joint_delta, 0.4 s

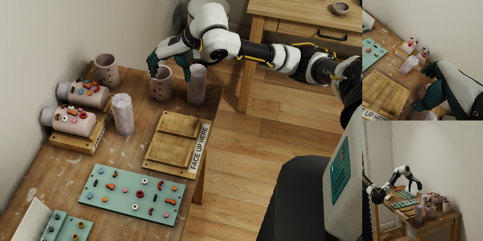R joints 11 51 122 42 -88 28, 453 -384 244, -1 1 -100, 100 -7 -2, 82, tips 15 -2 124, 21 95 125, 4 94 125, -12 95 122, -28 94 107. Torso joints 418. Base. Camera 292 448 1107, 10 -62 -78, -99 -16 1

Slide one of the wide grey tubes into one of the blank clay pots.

R490494475425451622488t500510502i500495501m500497500r500498500l500500500
